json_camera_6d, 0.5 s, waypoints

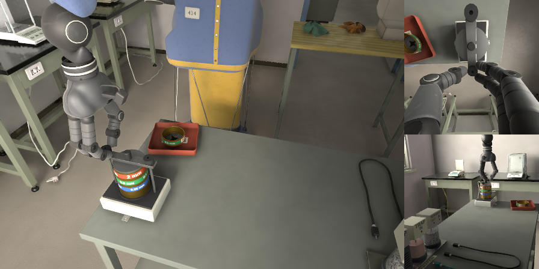R -219 24 621, 2 77 63, -37 59 -71, 16, tips 0 -21 177, 15 17 178, -15 18 178. Base. Camera 580, -1 -77 -63
{"arm": {"position": [-0.219, 0.024, 0.621], "rotation": [0.927, 0.227, -0.299, -0.375, 0.593, -0.712], "gripper": 0.016, "thumb": [0.000, -0.021, 0.177], "index": [0.015, 0.017, 0.178], "middle": [-0.015, 0.018, 0.178]}, "base": [0.000, 0.000, 0.000]}

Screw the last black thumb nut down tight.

{"arm": {"position": [-0.220, 0.022, 0.620], "rotation": [0.996, -0.068, 0.052, 0.083, 0.633, -0.770], "gripper": 0.032, "thumb": [0.000, -0.028, 0.177], "index": [0.015, 0.027, 0.178], "middle": [-0.015, 0.027, 0.178]}, "base": [0.000, 0.000, 0.000]}
